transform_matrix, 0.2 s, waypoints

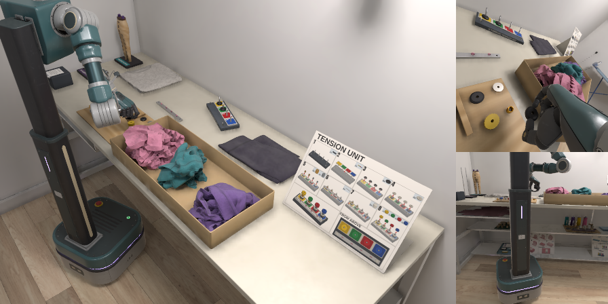R 181 -195 885, -1 0 -100, 15 -99 0, 14, tips 17 27 106, 18 68 108, 6 45 63, -10 43 56, -22 42 51. Base. Camera -912 -1323 1827, 70 39 -60, 48 -87 0
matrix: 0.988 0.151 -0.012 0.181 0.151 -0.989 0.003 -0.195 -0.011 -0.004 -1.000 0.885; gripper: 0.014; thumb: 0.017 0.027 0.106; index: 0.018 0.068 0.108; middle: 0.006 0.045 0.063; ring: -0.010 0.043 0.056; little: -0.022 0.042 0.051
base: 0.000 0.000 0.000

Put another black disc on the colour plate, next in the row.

matrix: 0.976 0.219 -0.006 0.201 0.219 -0.976 -0.005 -0.215 -0.007 0.004 -1.000 0.911; gripper: 0.000; thumb: 0.018 0.036 0.103; index: 0.018 0.059 0.104
